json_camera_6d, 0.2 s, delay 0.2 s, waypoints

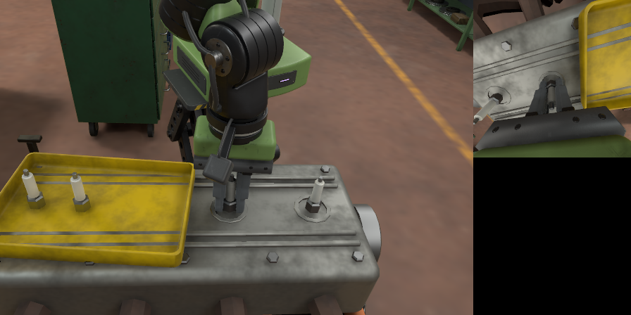R -9 58 533, -7 76 65, -100 -7 -3, 18. Camera 398, 7 -77 -63
{"arm": {"position": [-0.009, 0.058, 0.533], "rotation": [-0.022, 0.645, -0.764, -0.998, -0.065, -0.027], "gripper": 0.018}}

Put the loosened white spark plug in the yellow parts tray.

{"arm": {"position": [-0.009, 0.057, 0.531], "rotation": [0.725, 0.474, -0.500, -0.687, 0.434, -0.583], "gripper": 0.000}}
